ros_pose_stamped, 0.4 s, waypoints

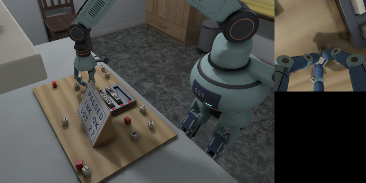R 446 -338 843, 1 0 -100, 86 52 1, 13, tips 0 -11 143, 15 4 145, -16 5 145. Base. Camera 723 435 1429, -45 -64 -62, -82 58 0
pose: {position: {x: 0.4462, y: -0.3385, z: 0.8435}, orientation: {x: 0.491, y: 0.871, z: 0.001, w: 0.004}}
gripper: {position: 0.0126}
thumb: {thumb_x: 0.0000, thumb_y: -0.0106, thumb_z: 0.1431}
index: {index_x: 0.0151, index_y: 0.0043, index_z: 0.1451}
middle: {middle_x: -0.0159, middle_y: 0.0052, middle_z: 0.1454}
base: {forward: 0.0000, left: 0.0000, turn_left: 0.000}

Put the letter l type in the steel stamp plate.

pose: {position: {x: 0.4349, y: -0.3268, z: 0.8652}, orientation: {x: 0.593, y: 0.805, z: 0.000, w: 0.004}}
gripper: {position: 0.0002}
thumb: {thumb_x: 0.0000, thumb_y: -0.0092, thumb_z: 0.1425}
index: {index_x: 0.0031, index_y: 0.0023, index_z: 0.1401}
middle: {middle_x: -0.0034, middle_y: 0.0025, middle_z: 0.1398}
base: {forward: 0.0000, left: -0.0002, turn_left: 0.000}
